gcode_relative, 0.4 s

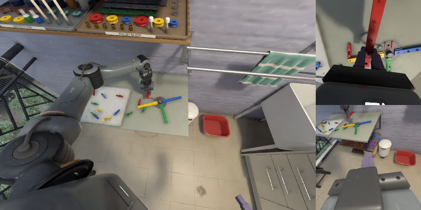R 310 -326 229, 49 76 -43, 84 -55 0, 0. L 532 405 90, 0 0 -100, 53 -85 0, 21. Base. Camera 209 40 808, 35 29 -89, 63 -77 0

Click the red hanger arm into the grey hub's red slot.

T2 G91 G1 X48.8 Y-50.2 Z-29.5 A0.1 B0.2 C18.7 S0.0
